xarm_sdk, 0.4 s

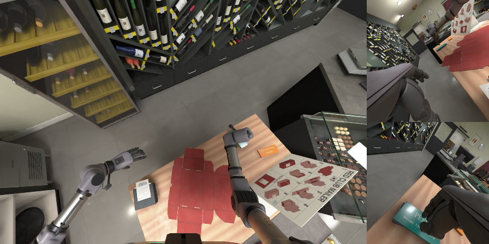R 486 -401 951, 0 0 -100, 49 -87 0, 8, tips 15 28 124, 21 51 125, 5 51 125, -11 40 66, -27 37 60. L 300 281 1027, 14 -20 -97, -56 80 -24, 96, tips 15 12 123, 26 -105 124, 5 -106 125, -16 -106 122, -40 -102 103. Base. Head 0 66. Camera 219 0 1785, 41 0 -91, 0 -100 0
right.set_servo_cartesian([485.9, -401.5, 950.5, 179.8, 0.1, 29.4])
right.set_gripper_position(69)
right.move_thumb(14.9, 27.9, 124.4)
right.move_index(20.7, 50.6, 125.1)
right.move_middle(5.0, 50.7, 125.3)
right.move_ring(-11.3, 40.5, 66.1)
right.move_little(-26.9, 36.9, 59.7)
left.set_servo_cartesian([299.7, 280.6, 1027.0, -166.1, -0.1, -145.1])
left.set_gripper_position(850)
left.move_thumb(15.0, 12.0, 123.1)
left.move_index(25.9, -105.4, 124.4)
left.move_middle(5.0, -106.2, 125.3)
left.move_ring(-16.1, -106.3, 121.7)
left.move_little(-39.7, -102.0, 103.2)
base.move(0.0, 0.0, 0.0)
head.move(0.0, 66.0)

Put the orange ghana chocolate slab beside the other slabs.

right.set_servo_cartesian([491.0, -419.4, 952.5, 179.8, 0.1, 31.9])
right.set_gripper_position(86)
right.move_thumb(14.9, 33.1, 124.3)
right.move_index(21.7, 62.6, 125.1)
right.move_middle(5.0, 61.4, 125.2)
right.move_ring(-11.3, 40.6, 66.2)
right.move_little(-26.9, 37.9, 59.7)
left.set_servo_cartesian([299.7, 280.6, 1026.9, -166.1, -0.1, -145.1])
base.move(-0.1, -0.1, 0.0)
head.move(0.0, 66.1)
